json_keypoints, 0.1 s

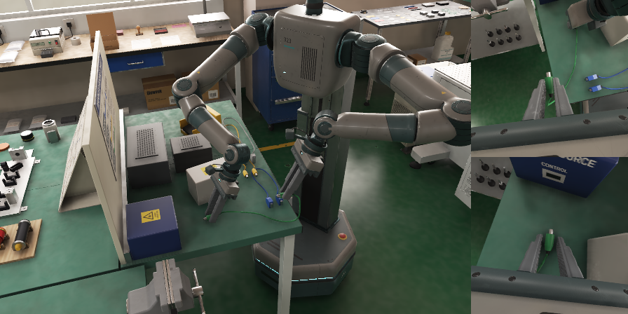R 660 7 16, 39 -18 -90, -42 -91 0, 30. L 551 248 180, 33 -26 -91, -62 -78 0, 16. Base. Camera 1314 755 968, -59 -56 -58, -66 75 -4
{"right": {"points": [613.5, 28.4, 124.4, 670.7, 29.5, 16.0, 649.6, -16.2, 16.1]}, "left": {"points": [511.3, 279.2, 289.0, 539.4, 233.4, 180.1, 562.0, 261.8, 180.1]}, "base": [0.0, 0.0, 0.000]}

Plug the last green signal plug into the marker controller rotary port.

{"right": {"points": [613.6, 28.1, 124.7, 664.4, 16.0, 16.2, 655.7, -2.4, 16.1]}, "left": {"points": [511.3, 279.0, 289.0, 544.5, 239.7, 180.1, 556.9, 255.4, 180.1]}, "base": [-0.2, 0.1, 0.000]}
